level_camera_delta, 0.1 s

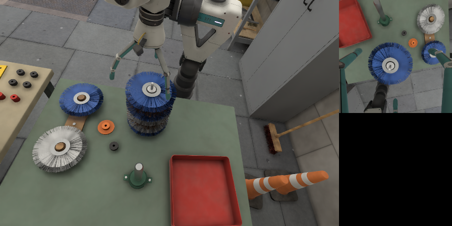R -5 443 412, -1 100 0, -68 0 73, 175, tips 0 -111 191, 95 55 191, -95 54 191. Base. Camera 782, 15 84 52, 99 -17 0

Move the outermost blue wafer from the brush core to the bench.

R525513507500500499500t500496497i505503495m495503495 B500500500
